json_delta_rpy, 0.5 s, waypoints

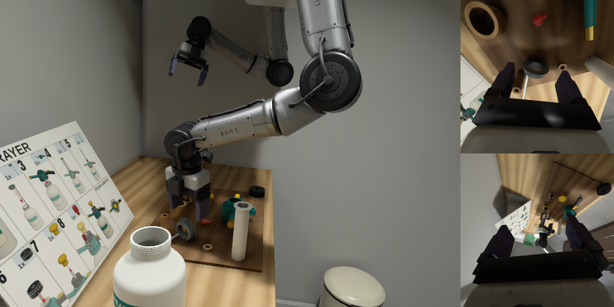R 262 -195 375, 16 39 -91, -92 -27 -28, 94. L 197 213 95, -8 -11 -99, -81 58 0, 74. Base. Camera 134 919 450, -3 -96 -29, -100 1 8

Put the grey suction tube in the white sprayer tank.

{"right": {"position": {"x": -0.1, "y": -0.2, "z": 0.0}}, "left": {"position": {"x": -5.2, "y": -5.3, "z": -54.0}, "rotation": {"roll": 1.3, "pitch": -0.8, "yaw": -2.3}}, "base": {"forward": 0.0, "left": -0.1, "turn_left": 0.0}}
